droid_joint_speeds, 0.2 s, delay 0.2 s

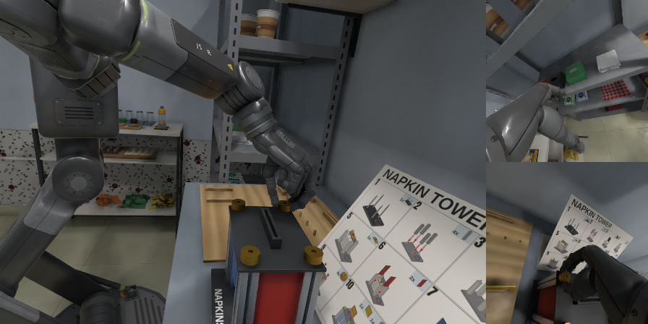R joints 41 108 -53 126 57 -62 80, 331 -507 190, 0 0 -100, 74 -68 0, 15, tips 7 32 123, 25 59 125, 8 65 126, -10 42 56, -22 41 51. L joints -5 89 48 116 92 -95 25, 339 426 400, 0 0 -100, -100 0 0, 96, tips 15 12 123, 21 -106 124, 4 -106 125, -13 -107 122, -28 -104 102. Torso joints 336. Base. Camera 39 -859 399, 46 83 -30, 88 -46 9

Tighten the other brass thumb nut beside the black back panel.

[0.00, -0.39, 0.23, -0.10, 0.01, -0.88, 0.60, 1.00, 0.007, 0.000, 0.000, -0.003, -0.005, -0.002, 0.000, 0.000, 0.000, -0.005, 0.004, -0.003, 0.000, 0.000, 0.000, 0.01, -0.01, 0.01, 0.01, 0.00, -0.01, 0.00, 0.00, 0.000, 0.000, 0.000, 0.000, 0.000, 0.000, 0.000, 0.000, 0.000, 0.000, 0.000, 0.000, 0.000, 0.000, 0.000, 0.000, 0.001, 0.000, 0.00]
